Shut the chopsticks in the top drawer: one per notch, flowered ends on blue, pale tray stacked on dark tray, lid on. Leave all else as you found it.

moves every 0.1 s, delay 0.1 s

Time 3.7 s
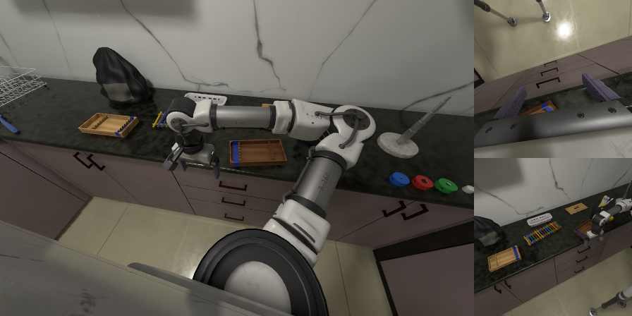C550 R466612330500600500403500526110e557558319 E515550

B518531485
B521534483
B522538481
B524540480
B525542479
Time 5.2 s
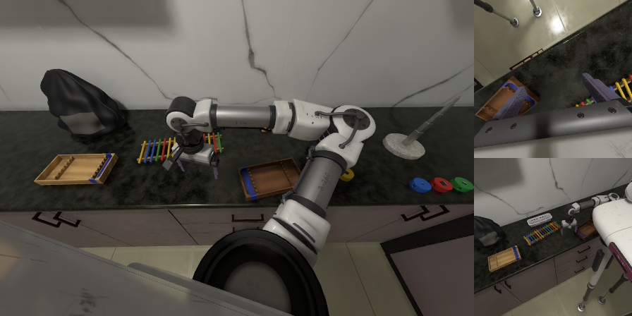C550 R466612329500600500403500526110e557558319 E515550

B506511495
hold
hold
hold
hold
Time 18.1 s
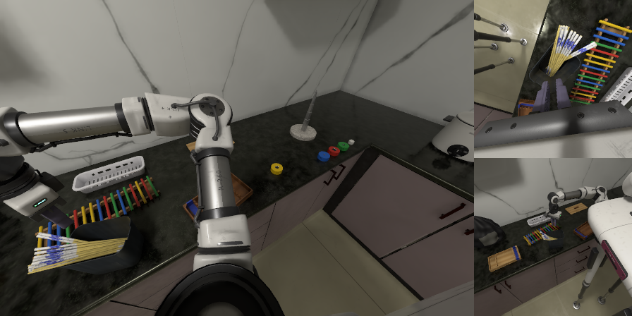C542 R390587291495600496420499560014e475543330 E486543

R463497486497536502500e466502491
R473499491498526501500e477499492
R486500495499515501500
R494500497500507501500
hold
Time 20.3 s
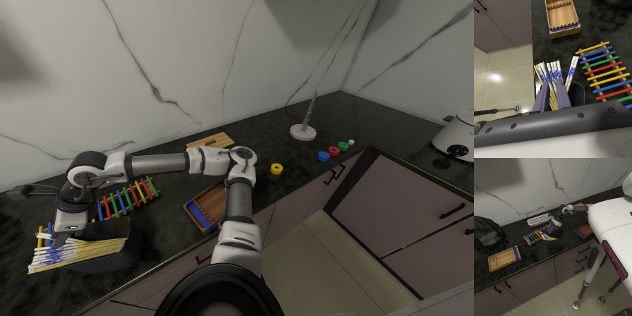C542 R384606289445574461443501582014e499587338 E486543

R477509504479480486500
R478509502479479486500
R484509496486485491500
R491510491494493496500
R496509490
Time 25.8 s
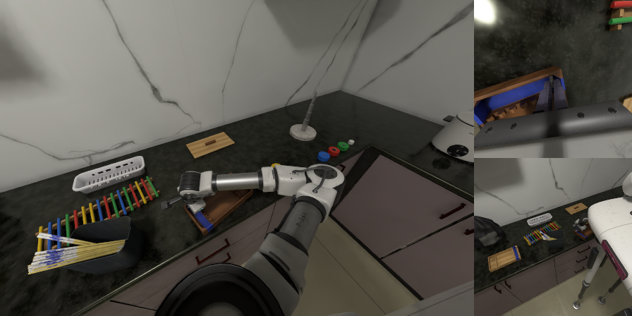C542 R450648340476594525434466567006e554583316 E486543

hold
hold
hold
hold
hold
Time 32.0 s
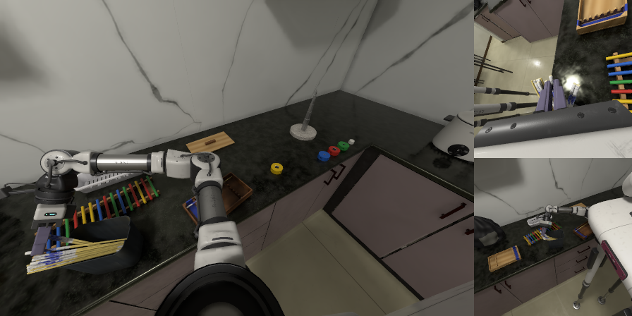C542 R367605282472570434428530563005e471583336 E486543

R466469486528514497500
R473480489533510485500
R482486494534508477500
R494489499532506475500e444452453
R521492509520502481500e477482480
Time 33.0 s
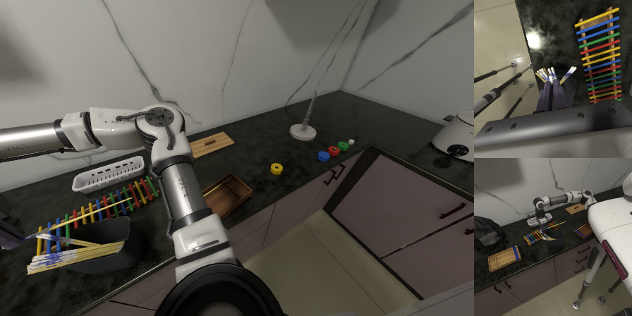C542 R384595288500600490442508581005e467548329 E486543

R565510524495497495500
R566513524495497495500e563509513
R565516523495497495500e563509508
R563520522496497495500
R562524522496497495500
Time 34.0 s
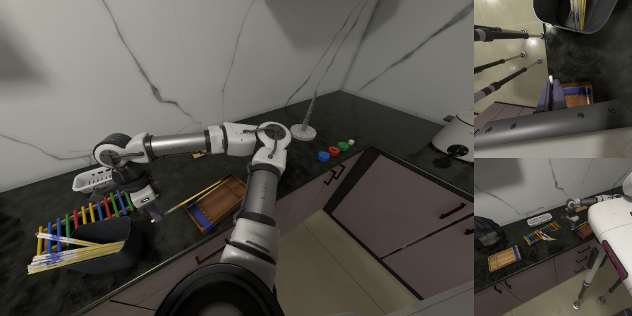C542 R447619312517596478437527572005e528566331 E486543

R549542518497497496500e541512482
R545541517498498496500e537511482
R535532513499498497500e526511486
R524522508e516509490
R513512505
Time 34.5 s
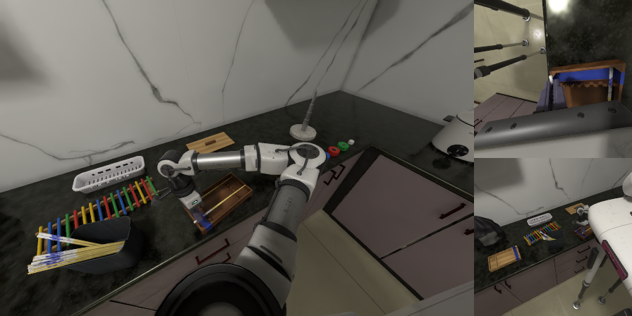C542 R466636319523594475436533569005e544573323 E486543

R506505502
R502501501
hold
R500500500499500500500
hold
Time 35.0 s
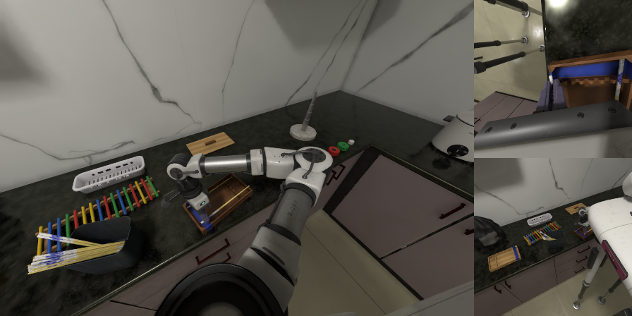C542 R469639320523594475436534569005e546573323 E486543

hold
R497509502
R495517503500501499500
R496518502
R499514500
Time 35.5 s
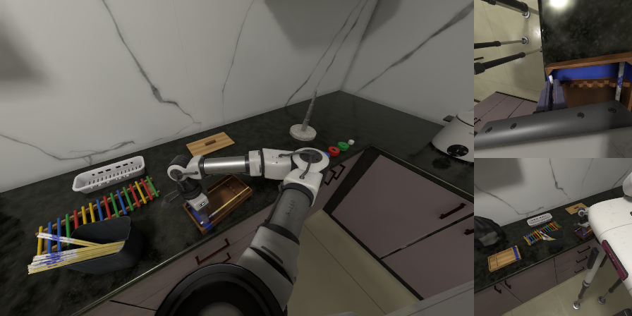C542 R468643320524594474437535569005e543576324 E486543

R501511499
R501510499500500501510
R500507499500500500505
hold
R500500500
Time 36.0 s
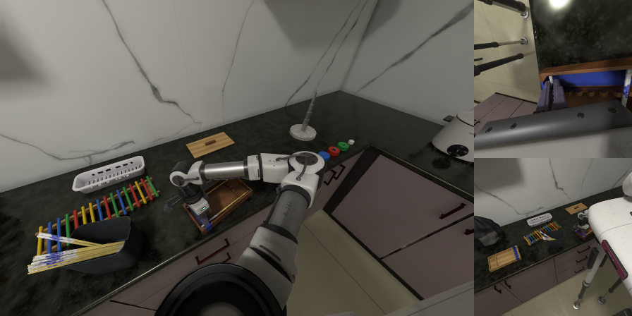C542 R468648320524594475437535569011e543578324 E486543

hold
hold
hold
hold
hold
R498486502
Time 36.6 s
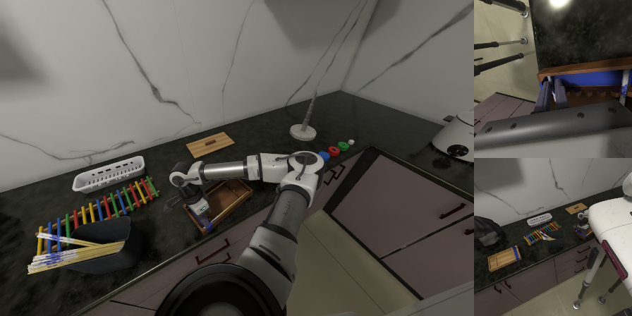C542 R468648320524594475437535569010e544578324 E486543

R495471503501500501504
R488459499502501502500
R480454492502502503500
R472450486503503504500
R467449481504504505500
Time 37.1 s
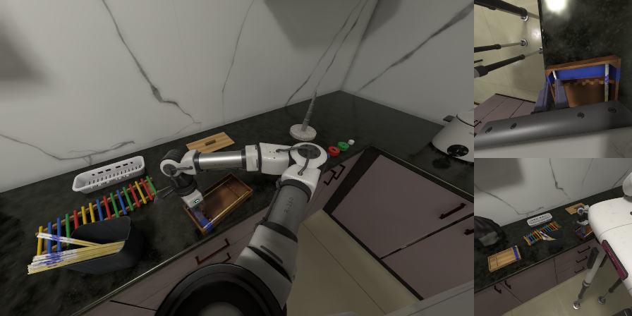C542 R460627318519596478437529572014e540568326 E486543

R462450478505505506500
R460452476505505506500
R457456475506505507500
R454459473506505508500
R452464472507505508500
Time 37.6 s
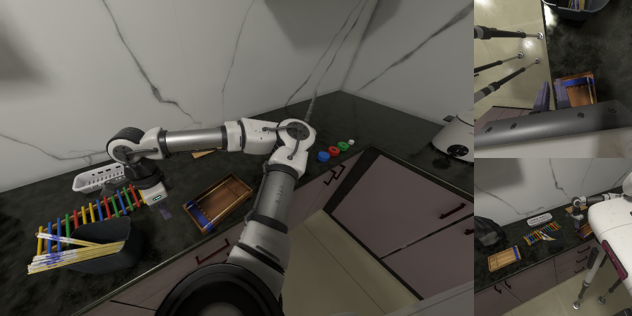C542 R439603305506599487441514580014e525552330 E486543

R449468471507506508500e453472504
R447474469508506508500e445484507
R445478468508506508500e439494508
R444484468509507509500e432499504
R443489468509507509500e430498498
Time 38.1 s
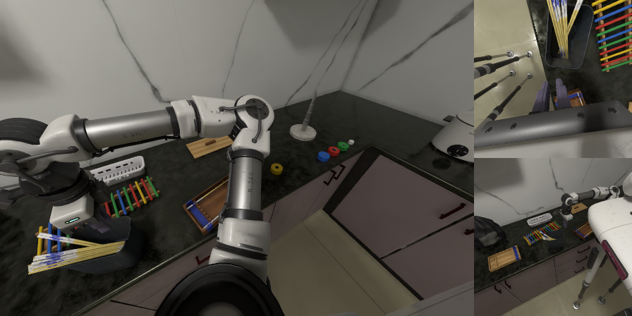C542 R414590290493600500448496586014e494544332 E486543

R444493468509506508500e428501493
R447495469509506508500e433498486
R458498476508505506500e450493484
R471499484505503505500
R484499492503502503500
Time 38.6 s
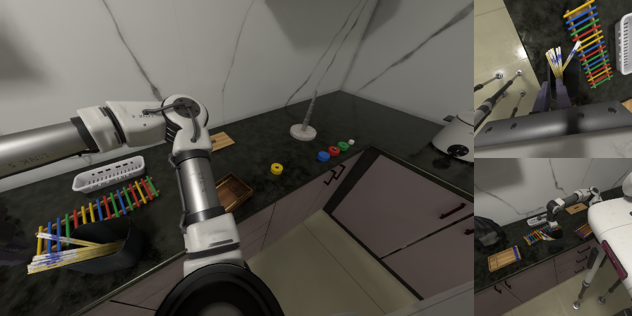C542 R387587274481597517460476588014e465542326 E486543

R493500497
hold
hold
R500500501
hold
R500502501499500502500
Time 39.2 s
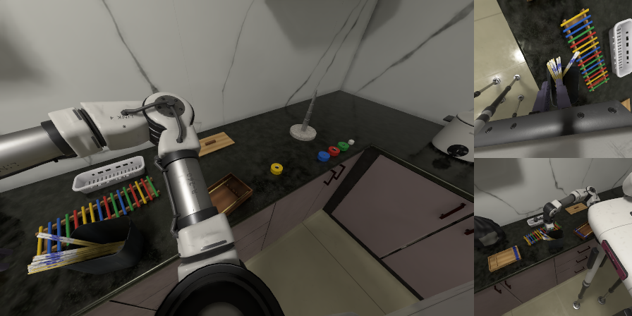C542 R385587273480596518461475589014e463541325 E486543

R502514503495497510500
R504526506491494520500
R506535509488492528500
R506535508486491531500
R506529505488491528500
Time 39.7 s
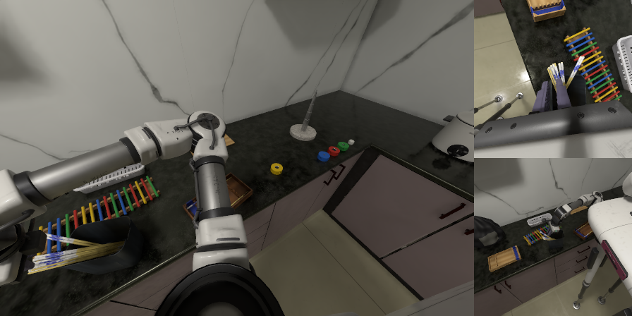C542 R387600277445584500461475589014e486563337 E486543

R505522504491493522500
R503513502494496513500
R502506501497499506500
hold
R500501500500500500500
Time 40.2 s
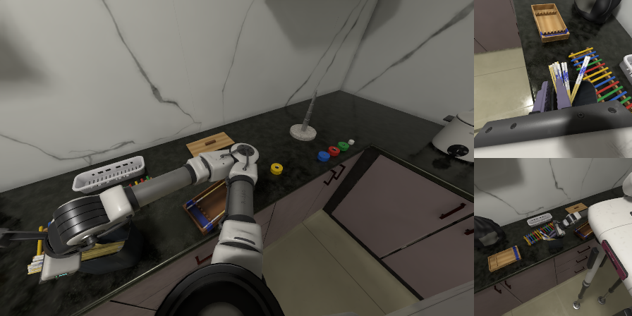C542 R389607278428569489461475589014e502583338 E486543

hold
hold
R494502504495493495500e498504500
R488504507489486490500e492507500
R484504511485481487500e482512500
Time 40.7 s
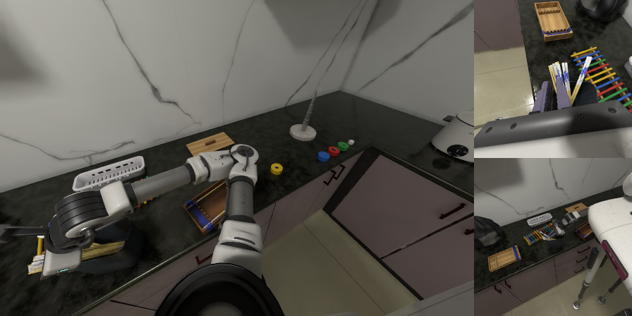C542 R386608280435573477451484586014e501585339 E486543

R483504511483478486500
R484504508484479487500
R486506503487483490500
R490508498493490494500
R494509494
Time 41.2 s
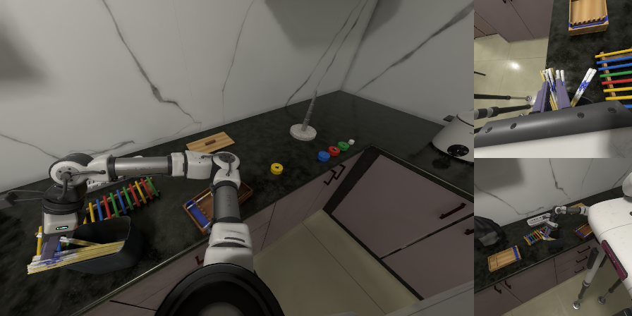C542 R378611282464573442426516566014e486591338 E486543

R496508493
R497506495500501500486
hold
R500502499
hold
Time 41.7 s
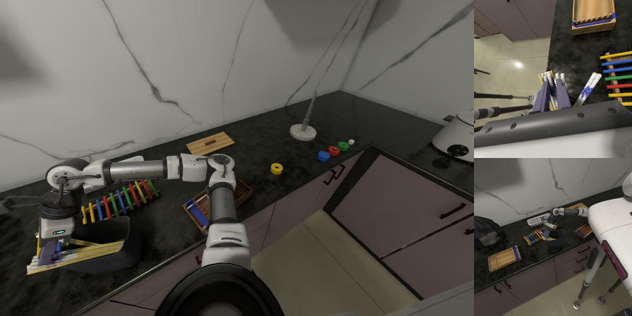C542 R377613280463573442427516566006e485592337 E486543

hold
hold
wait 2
R493489495501500500500
R486478490502501501500
R477467483504504502500
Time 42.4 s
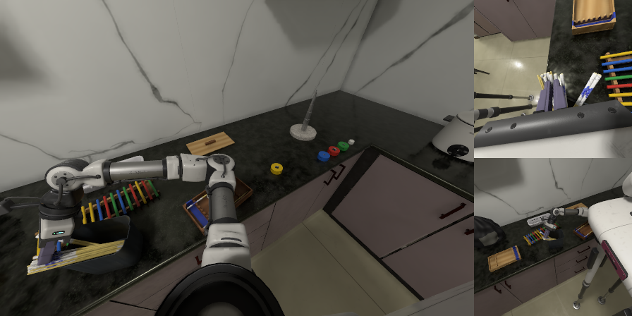C542 R375608278463574443427515567005e481589337 E486543

R471462480508507502500
R471468480517506493500
R476478484525504482500
R483486489530503475500
R493489496530503474500
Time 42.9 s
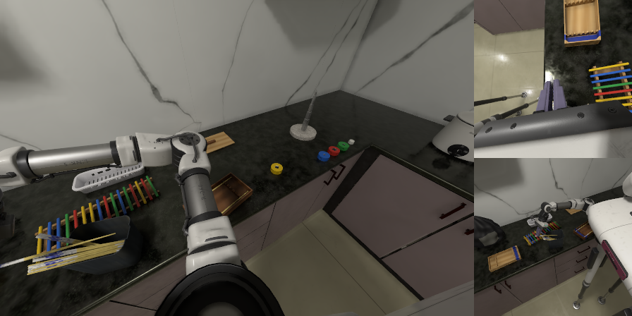C542 R363595270472591469434505575005e455556327 E486543

R514492511522502481500
R535496527512500489500
R548501538504499495500
R552503539501499498500
R553505538500499498500
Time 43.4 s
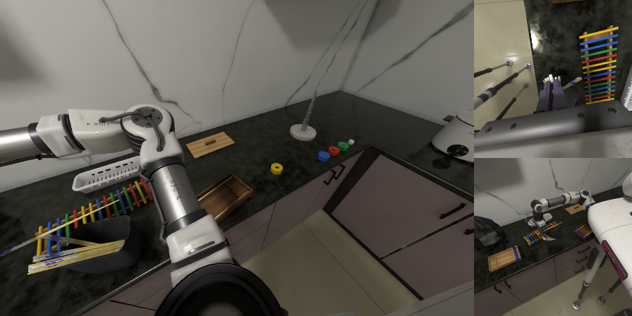C542 R379593282495600496435499576005e462546326 E486543

R553507538
R553511539500499499500
R552514539501499499500e559516515
R551517538501499498500
R550520536
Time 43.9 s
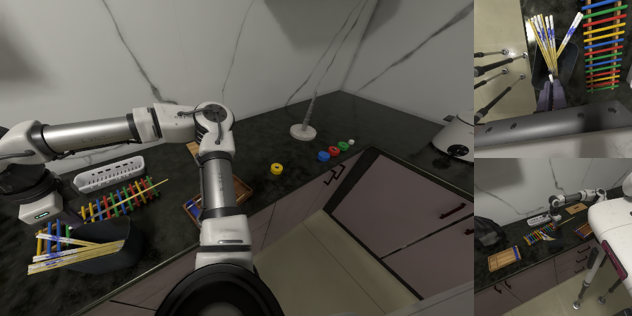C542 R403598301497600498434500575005e493552335 E486543

R549525536501499499500
R547528535501499499500
R546532534501499499500
R544534532501499499500
R542538531501499499500
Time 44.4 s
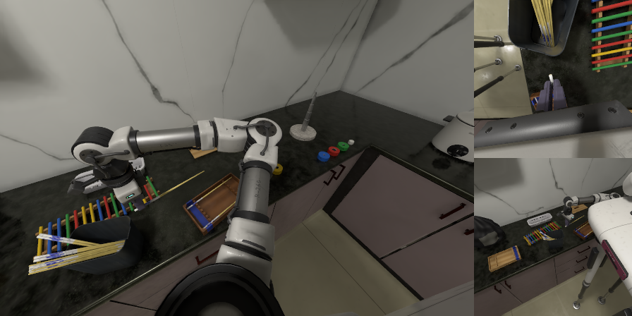C542 R428613319498600499433500574005e522564333 E486543

R540541530
R538542528500499499500
R535541526501499499500
R527532520
R519522514
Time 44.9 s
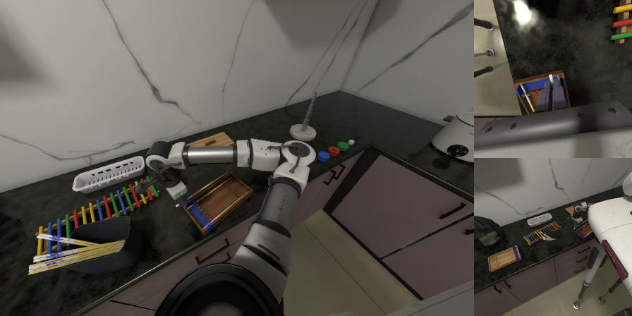C542 R449635335499600500432500573005e540575326 E486543

R510512508
R504506504
R501501501
hold
hold
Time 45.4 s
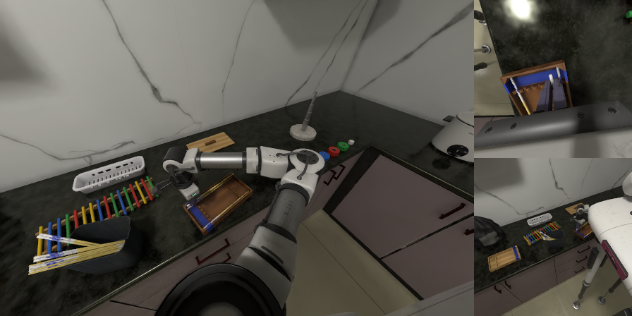C542 R452639337500600500432500573005e543577325 E486543

hold
R501509499
R502517498500499499500
R502518498
R501514499500499500500e502510499
R501512499e501510499
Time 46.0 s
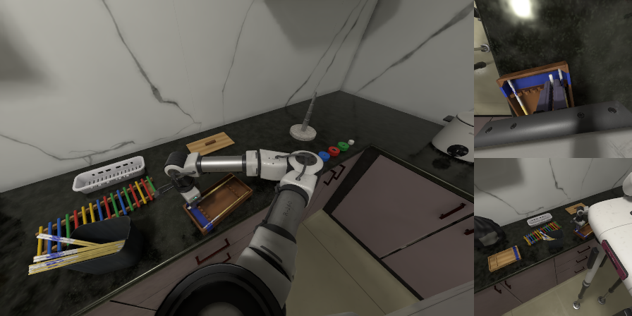C542 R453645337500600500431500572005e543580325 E486543

R501510499500500500510e502507499
R500506500500500500505
hold
hold
hold
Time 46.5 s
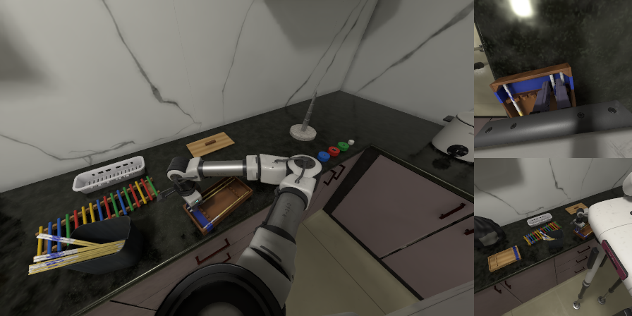C542 R453648337500600500431500572015e543582324 E486543

hold
hold
hold
hold
R500486500
R499472499500500500504
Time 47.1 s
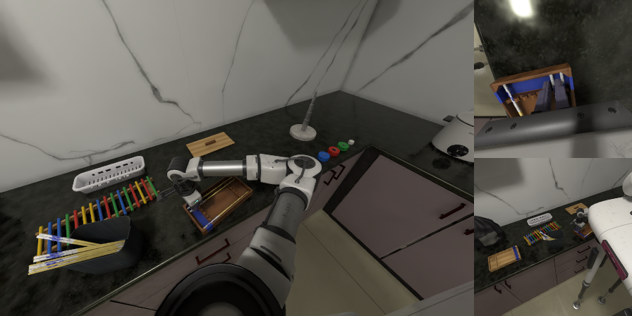C542 R453644337500600500431500572009e543581324 E486543

R492460496
R482454491499500499500
R473451486498500498500
R466451482497500498500
R462452479497500498500
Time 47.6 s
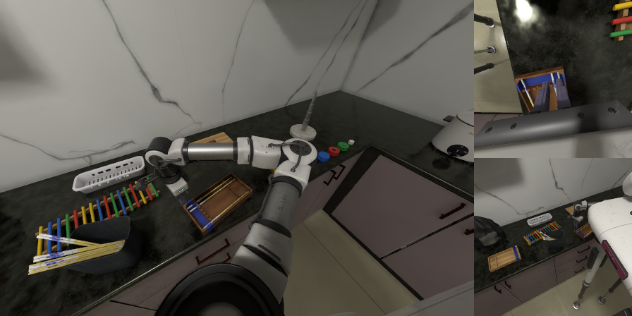C542 R440620330502600497431504572013e532568330 E486543

R459454477497500498500
R456458476496500498500
R454462475496500498500
R451466474496500498500
R449470472496500498500
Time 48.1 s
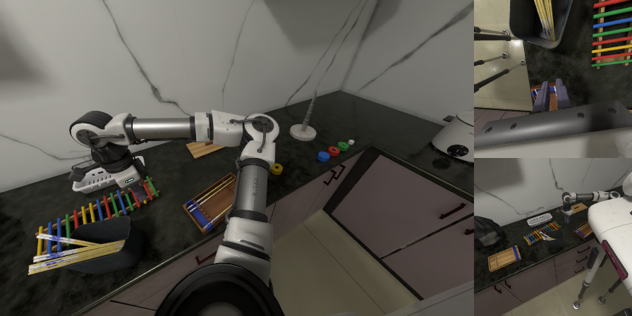C542 R416599316506599491431511571013e505555335 E486543

R447476471496500498500
R446481470496499498500
R444486470496499498500
R444490470496500498500
R445494469496500498500
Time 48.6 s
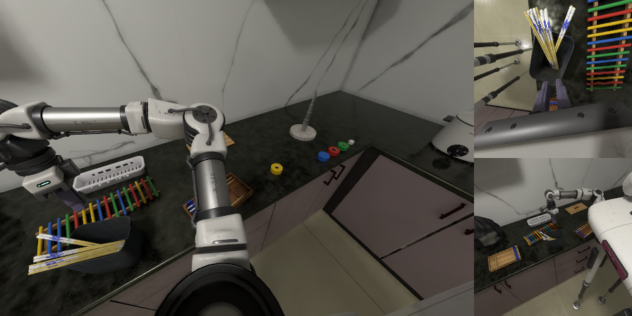C542 R391591302511598484431519570013e472549331 E486543

R447497471497500499500
R458499477497500499500
R471500485
R485500493499500500500
R493500497
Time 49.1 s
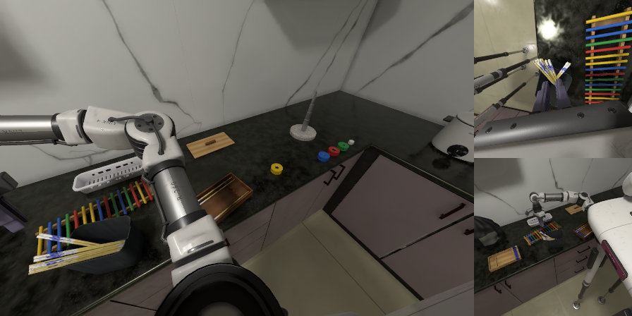C542 R372589291513597479431524569013e451550323 E486543

hold
hold
hold
R507513499492503508500
R513526497483506517500
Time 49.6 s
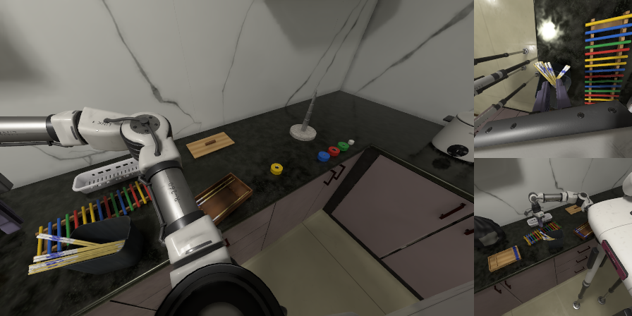C542 R372591291509597476431524569013e454552326 E486543

R519533498477508523500
R519532497476508524500
R517527497478507522500
R513520497483506517500
R508512498490504511500
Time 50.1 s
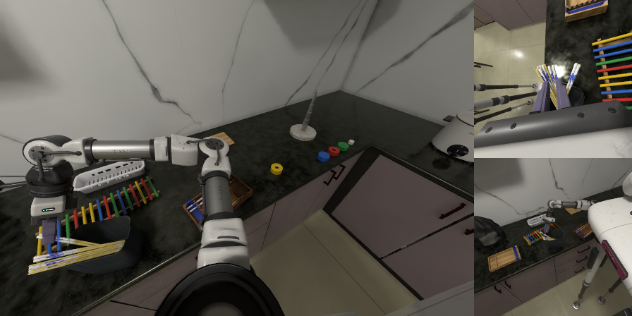C542 R381607289468576443432524569013e485582338 E486543

R504506499495502505500
R501502500
hold
hold
hold
R494503498494492496503
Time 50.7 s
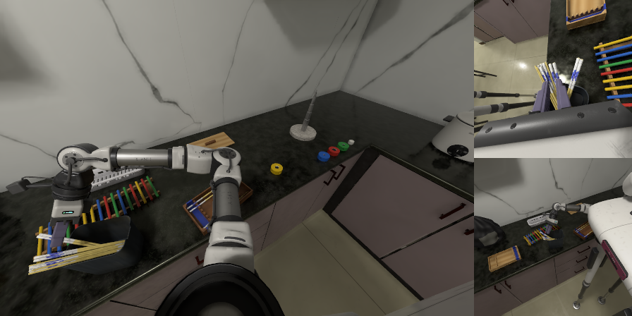C542 R381608289466573441432524569013e489586339 E486543

R488507497489484492500
R484510495487481491500
R485510493488482491500
R491509491492489494500
R496509489497496498500
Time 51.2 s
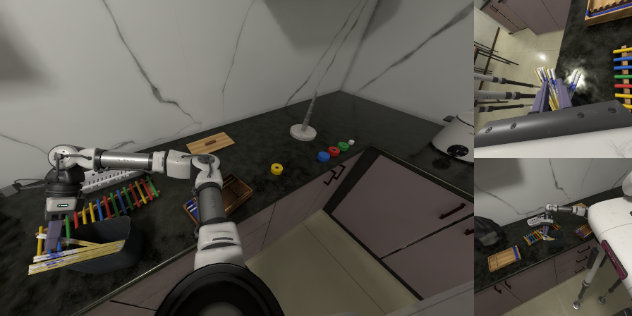C542 R375612286495562422421545541016e468591334 E486543

R500507491
R500505493500500500484
R500503496
hold
R500500500
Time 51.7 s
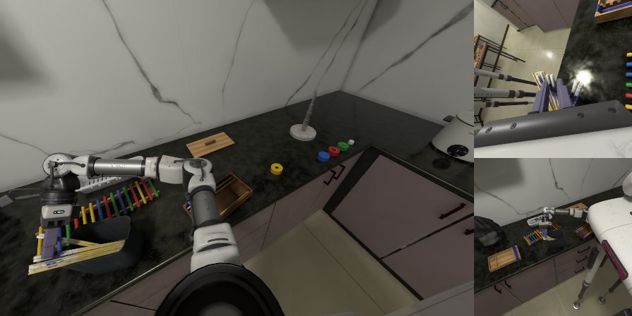C542 R375614283495562422421545541016e468593334 E486543

hold
hold
hold
hold
hold
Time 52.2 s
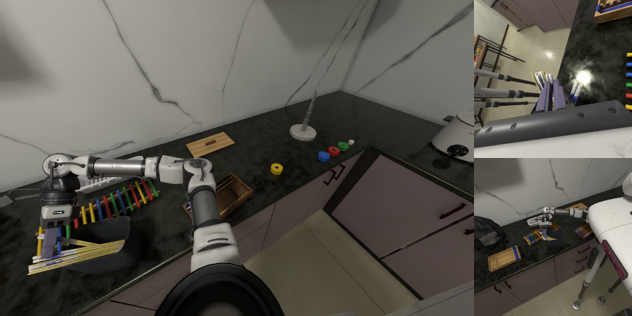C542 R375614283495562422421545541005e468593334 E486543

R493490495502501501500
R484479490505504504500
R472469484512512508500
R465465482520518511500
R467470483530516504500
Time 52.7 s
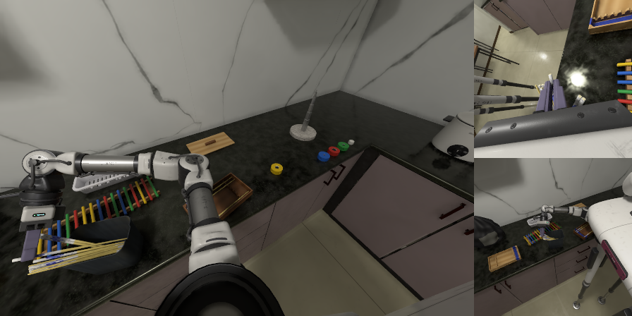C542 R365603277478573435425530559005e465581334 E486543

R472479487536512492500
R479486492538509484500
R490489498536507481500
R514492511526504486500e481468476
R537495524514501492500e515494507
